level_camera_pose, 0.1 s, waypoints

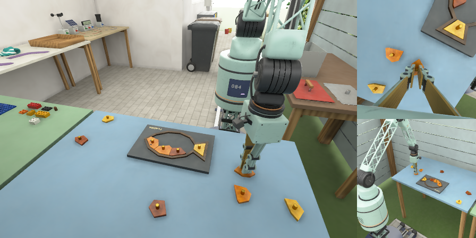R 240 511 427, 0 100 0, -5 0 100, 11. Base. Camera 546, 0 58 82, 100 1 0
R560628357500600500495500600011 B500500500

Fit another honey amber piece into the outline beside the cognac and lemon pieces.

R560626357500600500496500600008 B499500500
